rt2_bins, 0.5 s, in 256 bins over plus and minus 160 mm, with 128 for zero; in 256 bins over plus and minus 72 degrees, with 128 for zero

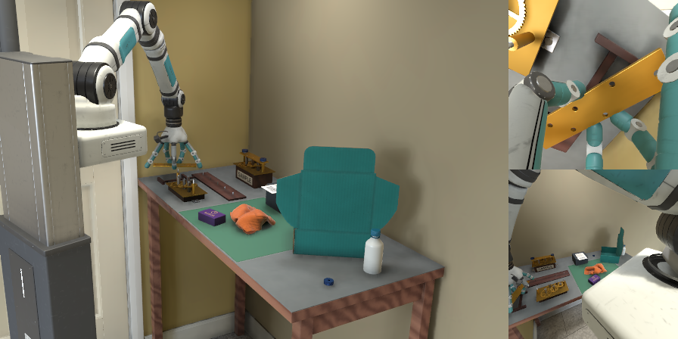R 573 319 68, 0 1 -100, 63 78 1, 37, tips 0 -26 146, 100 -33 140, 15 23 146, -14 22 146, -96 -31 142. Camera -653 -1302 663, 69 67 -29, 70 -71 2

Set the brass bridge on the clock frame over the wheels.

0 96 52 147 128 128 53 219 128 128 128 128 128 128 129 128 128 128 128 128 130 129 129
